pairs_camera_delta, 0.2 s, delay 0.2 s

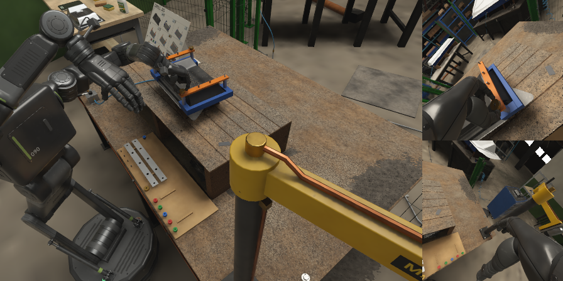R -246 -112 747, 5 69 72, 94 21 -26, 96, tips 15 -12 123, 21 106 124, 4 106 125, -13 107 122, -28 104 102. L -127 -222 1175, 5 68 73, -88 38 -29, 14, tips 15 -27 124, 15 -67 125, 6 -45 64, -10 -42 57, -22 -41 51. Base. Camera 1090, -5 -69 -73

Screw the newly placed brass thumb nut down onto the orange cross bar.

R: position x=+0 y=+0 z=+0 | L: position x=+0 y=+0 z=+0 grip=-1 thumb thumb_x=+2 thumb_y=-1 thumb_z=+0 index index_x=-1 index_y=+1 index_z=+0 middle middle_x=+0 middle_y=+0 middle_z=+4 ring ring_x=+0 ring_y=+0 ring_z=+2 little little_x=+1 little_y=+1 little_z=+2 | base forward=+0 left=+0 turn_left=+0.0
